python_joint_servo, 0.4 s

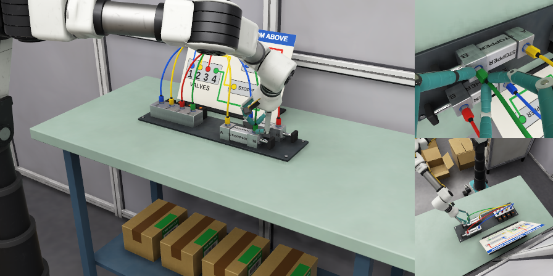R joints 85 78 -112 92 117 -34 -48, 576 -474 81, 46 40 -80, 59 54 60, 16, tips 0 -20 199, 7 9 199, -8 9 199. Torso joints 492. Base. Camera -763 -1052 759, 78 44 -44, 48 -88 -3
arm.servo_j([1.492, 1.365, -1.947, 1.603, 2.045, -0.585, -0.843])
arm.gripper.move(0.016)
arm.move_thumb(0.000, -0.020, 0.199)
arm.move_index(0.007, 0.009, 0.199)
arm.move_middle(-0.008, 0.009, 0.199)
torso.move(0.492)
base.move(0.000, 0.000, 0.000)

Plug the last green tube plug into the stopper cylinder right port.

arm.servo_j([1.511, 1.372, -1.943, 1.623, 2.005, -0.611, -0.794])
arm.gripper.move(0.008)
arm.move_thumb(0.000, -0.019, 0.199)
arm.move_index(-0.007, 0.001, 0.194)
arm.move_middle(0.006, 0.001, 0.194)
